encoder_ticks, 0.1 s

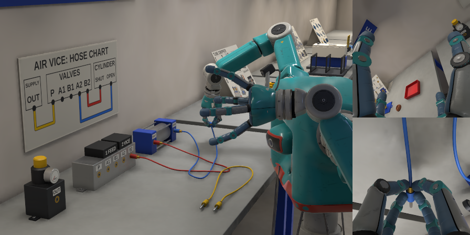R joints 28 123 -50 116 97 -62 57, 285 -605 79, 1 -24 -97, 72 -67 17, 14, tips 0 -13 122, 10 0 122, 0 14 123, -17 0 123. L joints -4 66 61 139 -98 64 -70, 356 419 385, 97 -25 -7, -25 -97 -4, 126, tips 0 73 123, 73 0 123, 0 -73 123, -73 0 123. Torso joints 427. Base. Camera 434 1466 623, -1 -97 -24, -100 1 0
2367,3453,1474,3369,3154,1345,2700,14,0,-13,122,10,0,122,0,14,123,-17,0,123,2005,2804,2746,3632,933,2774,1253,126,0,73,123,73,0,123,0,-73,123,-73,0,123,427,0,0,2048

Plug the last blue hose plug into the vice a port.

2377,3454,1498,3421,3121,1358,2744,0,0,-3,117,-4,0,114,0,-4,114,0,0,114,2005,2803,2746,3632,933,2774,1252,126,0,73,123,73,0,123,0,-73,123,-73,0,123,427,0,0,2048
